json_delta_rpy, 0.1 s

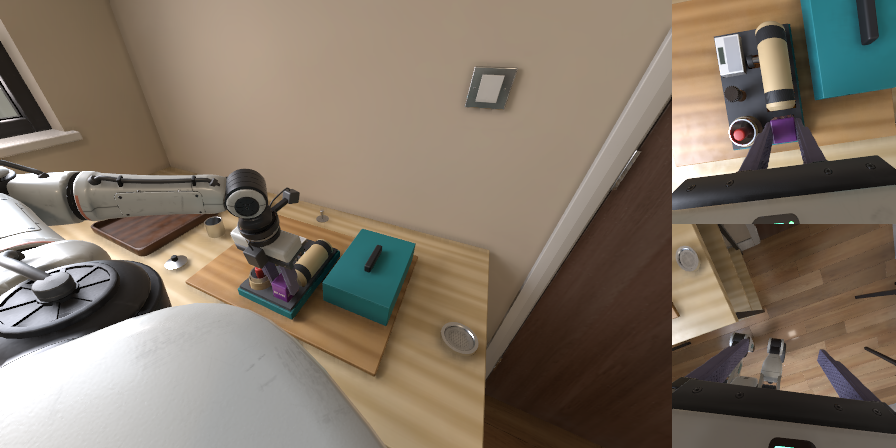R 336 -160 1002, 0 0 -100, 0 -100 0, 128. L 268 473 832, 18 9 -98, 45 -89 0, 39. Base. Head 54 34. Camera 122 72 1278, 48 67 -57, 81 -58 0

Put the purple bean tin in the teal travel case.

{"left": {"position": {"x": 0.0, "y": 0.0, "z": -2.4}, "grip": 0.24}}
